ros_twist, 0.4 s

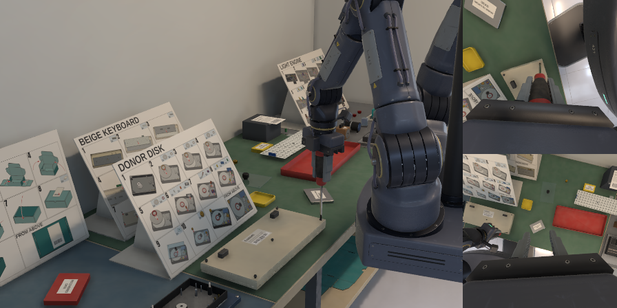R 327 -328 463, 39 5 -92, 15 -99 1, 38. L 296 -76 165, 1 -1 -100, -83 55 -1, 29. Base. Camera -45 1360 754, 36 -87 -34, -93 -37 -2

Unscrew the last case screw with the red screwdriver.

right_twist: {linear: {x: -0.001, y: -0.001, z: 0.000}, angular: {x: 0.00, y: 0.00, z: 0.00}}
right_gripper: {position: 0.038}
left_twist: {linear: {x: -0.005, y: -0.001, z: 0.000}, angular: {x: 0.01, y: 0.00, z: 2.24}}
left_gripper: {position: 0.000}
cmd_vel: {linear: {x: 0.000, y: 0.000}, angular: {z: 0.000}}
